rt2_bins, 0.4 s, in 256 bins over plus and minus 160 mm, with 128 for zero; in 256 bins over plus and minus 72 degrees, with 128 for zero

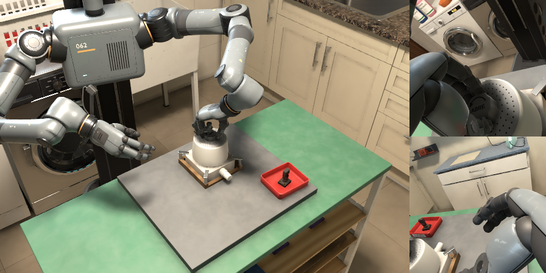R 563 22 216, -15 80 -57, 98 19 1, 69, tips 17 4 124, 27 89 125, 6 89 125, -13 40 66. L 528 242 159, -1 -3 -100, 70 71 -3, 29, tips 16 -25 123, 26 -71 125, 6 -69 125, -14 -43 57. Camera 1435 -117 945, -73 27 -63, 35 94 0

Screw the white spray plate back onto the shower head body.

0 128 128 128 128 128 128 73 128 128 128 128 128 128 128 128 128 128 128 128 128 126 128 128 128 82 218 128 128 128 128 128 128 128 128 128 128 128 128
